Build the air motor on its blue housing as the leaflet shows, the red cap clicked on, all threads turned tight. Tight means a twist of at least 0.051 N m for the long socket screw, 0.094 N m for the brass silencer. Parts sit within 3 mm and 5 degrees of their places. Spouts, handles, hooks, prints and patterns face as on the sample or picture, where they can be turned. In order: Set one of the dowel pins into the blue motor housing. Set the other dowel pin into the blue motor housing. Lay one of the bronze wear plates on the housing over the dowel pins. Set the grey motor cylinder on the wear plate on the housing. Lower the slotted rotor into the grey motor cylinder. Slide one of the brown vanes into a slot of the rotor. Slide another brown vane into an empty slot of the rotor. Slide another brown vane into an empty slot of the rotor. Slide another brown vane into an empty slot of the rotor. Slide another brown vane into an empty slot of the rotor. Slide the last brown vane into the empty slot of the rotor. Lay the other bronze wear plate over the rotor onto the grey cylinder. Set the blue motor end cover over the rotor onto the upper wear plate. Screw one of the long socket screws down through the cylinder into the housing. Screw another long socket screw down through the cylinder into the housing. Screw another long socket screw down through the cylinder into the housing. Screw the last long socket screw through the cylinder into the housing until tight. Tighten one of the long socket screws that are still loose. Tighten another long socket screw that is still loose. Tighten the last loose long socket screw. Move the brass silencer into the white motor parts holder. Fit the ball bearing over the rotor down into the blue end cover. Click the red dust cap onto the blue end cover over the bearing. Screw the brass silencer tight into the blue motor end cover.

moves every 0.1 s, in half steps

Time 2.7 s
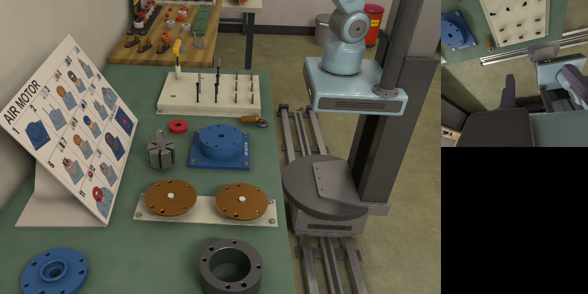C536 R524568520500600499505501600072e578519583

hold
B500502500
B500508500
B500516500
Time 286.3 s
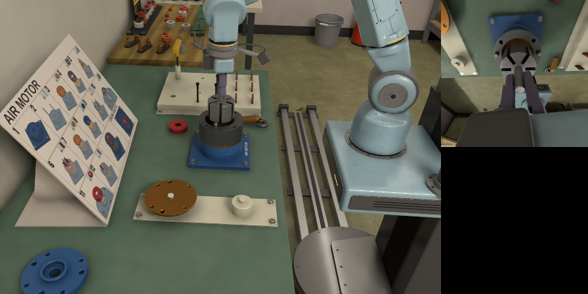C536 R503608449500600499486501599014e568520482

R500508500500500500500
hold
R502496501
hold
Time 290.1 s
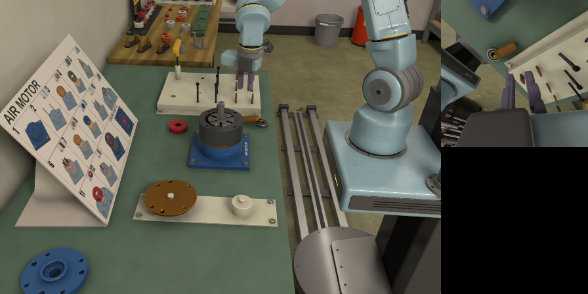C536 R522626493500600499407500537016e581519503

R533536578500448500500
R527530563502456501500
R519520545502468501500
R513512527500480500500
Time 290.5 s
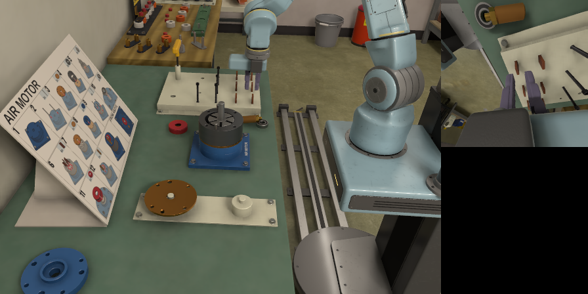C536 R527632506499600500400499507016e583522512

R507508517500490500500
R503504508500496500500
hold
hold
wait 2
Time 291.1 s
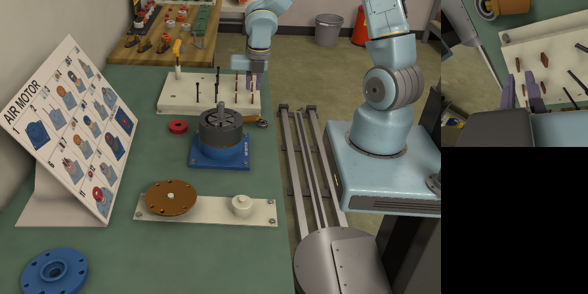C536 R528633508500600500400500504016e584522514

R498516499
R496532499
R494530500
R496520499
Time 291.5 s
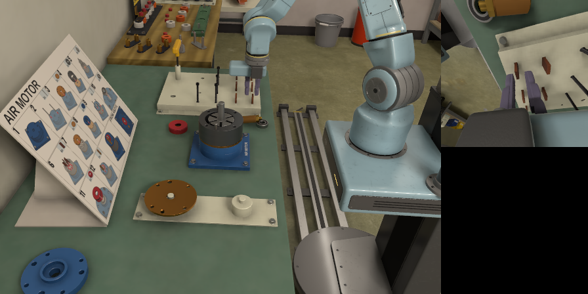C536 R527638508500600499400500504016e580525516

R497508500
hold
R500500500
R500500500500500500483
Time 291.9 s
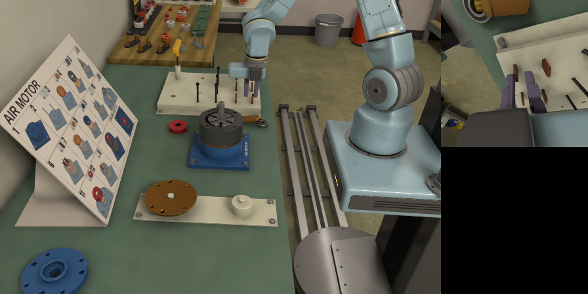C536 R527639508499600500400500505016e579525516

hold
hold
hold
hold
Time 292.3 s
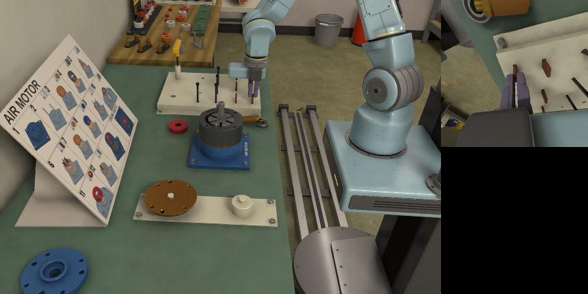C536 R527639508500600500400500504004e579525516

hold
hold
hold
R500482500
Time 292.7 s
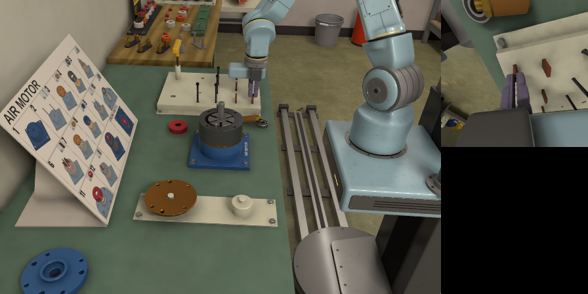C536 R527639508500600500400500504003e579525516

R500460500
R500442497
R497434492
R485438468
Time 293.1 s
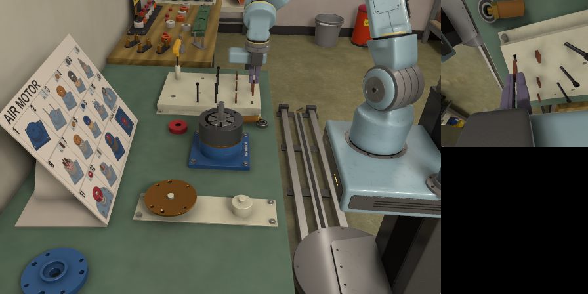C536 R527626506499600500400499505003e587520511

R473452442
R463464423
R460470412e471500478
R458474408e466504481
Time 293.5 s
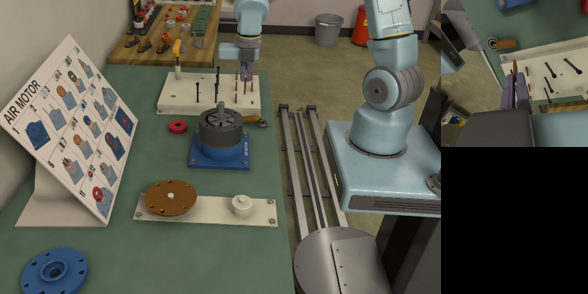C536 R519618488500600500400500504003e584518504

R456474407
R456474407
R457474410
R458476414
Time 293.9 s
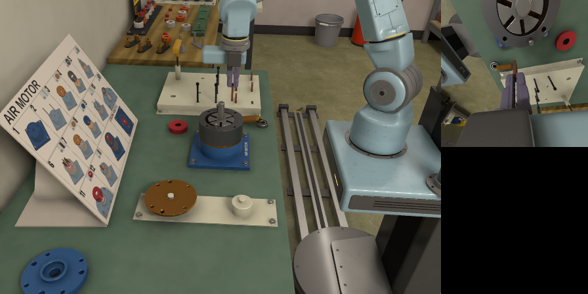C536 R509612468500600500400500504003e575520498

R461478416
R473496440
R483512467
R492518488
